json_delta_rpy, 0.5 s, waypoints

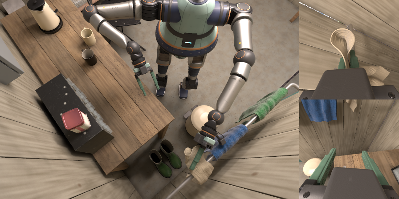R 452 -182 301, 70 45 -55, 53 -85 -1, 64. L 805 21 384, 90 -38 -21, -37 -40 -84, 4. Camera 813 -138 1224, -32 -5 -95, -10 99 -2

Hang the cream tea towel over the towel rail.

{"right": {"position": {"x": 0.0, "y": -0.1, "z": 0.0}}, "left": {"position": {"x": -7.0, "y": -11.6, "z": -16.0}, "rotation": {"roll": 7.5, "pitch": -0.8, "yaw": -3.2}, "grip": 0.00}}
